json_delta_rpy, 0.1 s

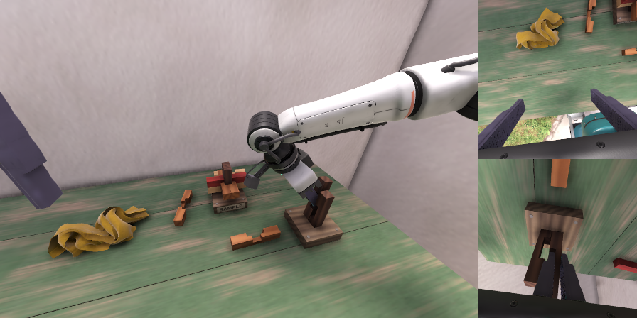R 421 -299 95, 0 -62 -79, 100 0 0, 11. L 340 220 283, 0 0 -100, 0 -100 0, 128. Base. Camera 158 -23 402, 84 -22 -49, -25 -97 0

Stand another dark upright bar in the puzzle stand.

{"right": {"position": {"x": -0.3, "y": -1.5, "z": -0.6}, "grip": 0.00}}
